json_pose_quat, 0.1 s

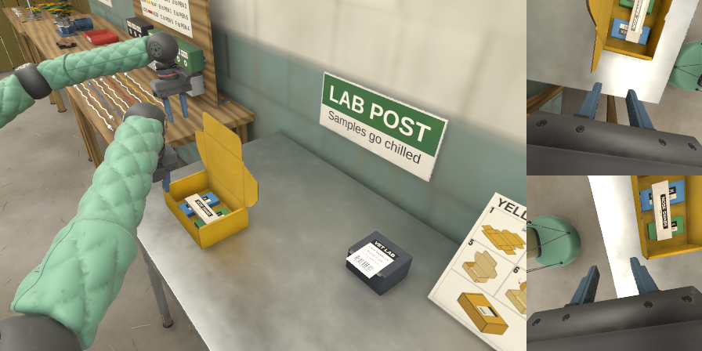R 710 34 234, -6 21 -98, 97 25 -1, 50. L 839 355 264, 3 -17 -99, -97 -24 1, 40. Base. Camera 697 -721 787, 30 75 -59, 93 -38 -1
{"right": {"position": [0.710, 0.034, 0.234], "rotation": [0.089, -0.610, -0.785, -0.061], "gripper": 0.050}, "left": {"position": [0.839, 0.355, 0.264], "rotation": [0.058, 0.784, -0.615, 0.063], "gripper": 0.040}, "base": [0.000, 0.000, 0.000]}

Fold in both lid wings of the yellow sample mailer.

{"right": {"position": [0.759, 0.014, 0.231], "rotation": [0.122, -0.608, -0.779, -0.091]}, "left": {"position": [0.847, 0.356, 0.261], "rotation": [0.057, 0.784, -0.615, 0.064]}}
